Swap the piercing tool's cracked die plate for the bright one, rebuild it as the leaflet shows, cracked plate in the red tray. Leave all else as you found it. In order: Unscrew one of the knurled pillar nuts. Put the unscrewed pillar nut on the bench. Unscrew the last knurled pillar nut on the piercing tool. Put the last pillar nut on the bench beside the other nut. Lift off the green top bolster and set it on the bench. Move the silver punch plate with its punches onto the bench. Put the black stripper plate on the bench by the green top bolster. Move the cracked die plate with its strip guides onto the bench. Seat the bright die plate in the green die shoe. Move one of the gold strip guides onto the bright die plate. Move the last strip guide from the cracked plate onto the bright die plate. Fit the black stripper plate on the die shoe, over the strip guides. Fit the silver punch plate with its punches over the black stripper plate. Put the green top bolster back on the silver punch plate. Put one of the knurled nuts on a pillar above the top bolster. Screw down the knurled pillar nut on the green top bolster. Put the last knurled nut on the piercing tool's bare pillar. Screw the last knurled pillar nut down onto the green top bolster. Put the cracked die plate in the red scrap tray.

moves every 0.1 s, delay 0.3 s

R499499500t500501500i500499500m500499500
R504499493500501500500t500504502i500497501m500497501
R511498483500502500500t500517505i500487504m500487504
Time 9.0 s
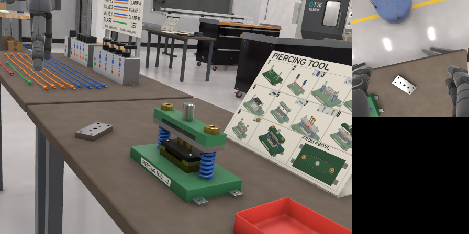C516 R417540507500600500473500596152t500408677i515590678m485590678e424425401

R519498473500503500500t500504500i500496500m500496500
R523497466500503500500t500501498i500497499m500497499
R525498464500503500500t500501497i500499498m500499498e515498465
R525497464500503500500t500507501i500495501m500495501e513497465
R524497465500504500500t500501499i500499499m500499499e512499466
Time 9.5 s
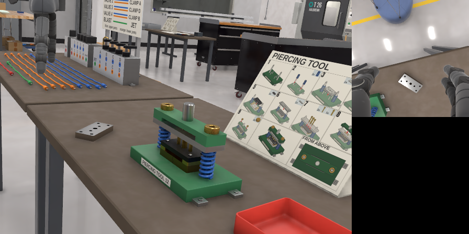C516 R422540499500600500476500597141t500418679i515582680m485582680e427425394

R524498465499504500500t500503499i500492499m500492499e512500466
R525498465499504500500t500507498i500492498m500492498e510500467
R525497465499504500500t500509499i500490499m500490499
R525497465500504500500t500509500i500490500m500490500
R525498465500503500500t500507500i500494500m500494500
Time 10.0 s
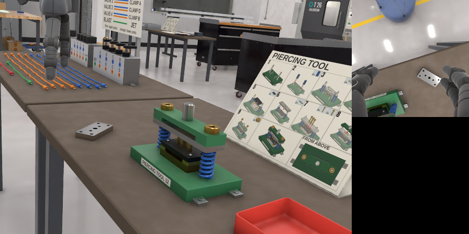C516 R435540480500600500483500598133t500421677i515576679m485576679e434424375

R525498465499503499500t500506500i500494500m500494500e506500468
R525497465499504499500t500506500i500494500m500494500e504499469
R524497466499504500500t500507500e503500469
R524498465500504500500t500508500i500494500m500494500e504503468
R525498465500504500500t500508500i500489500m500489500e503503468
